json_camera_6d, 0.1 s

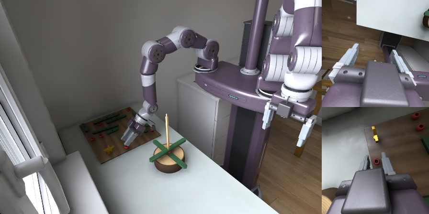R -182 176 1063, -58 81 10, -47 -43 77, 37. L 368 76 615, 6 85 52, -58 -39 72, 94. Base. Camera 1529, -6 -85 -52
{"right": {"position": [-0.182, 0.176, 1.063], "rotation": [-0.661, -0.401, -0.635, -0.473, -0.434, 0.767], "gripper": 0.037}, "left": {"position": [0.368, 0.076, 0.615], "rotation": [-0.814, 0.345, -0.468, -0.578, -0.392, 0.716], "gripper": 0.094}, "base": [0.000, 0.000, 0.000]}

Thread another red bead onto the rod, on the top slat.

{"right": {"position": [-0.182, 0.184, 1.068], "rotation": [-0.661, -0.401, -0.634, -0.473, -0.434, 0.767], "gripper": 0.037}, "left": {"position": [0.367, 0.076, 0.615], "rotation": [-0.814, 0.345, -0.468, -0.578, -0.392, 0.716], "gripper": 0.094}, "base": [0.000, 0.000, 0.000]}
